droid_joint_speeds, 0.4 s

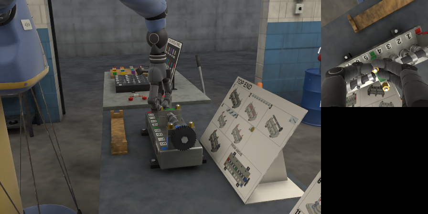R joints 111 49 -122 118 -69 4 93, 668 -299 161, 1 0 -100, 46 89 1, 2, tips 0 -15 158, 15 2 155, -15 18 160. Torso joints 744. Base. Camera 561 -1335 513, 10 94 -31, 99 -11 -2

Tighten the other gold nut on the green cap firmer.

[-0.03, 0.00, 0.04, -0.01, -0.03, 0.00, 0.37, 1.00, 0.000, 0.011, -0.002, 0.000, -0.007, -0.001, 0.000, -0.012, -0.004, -0.001, 0.000, 0.000, 0.000]
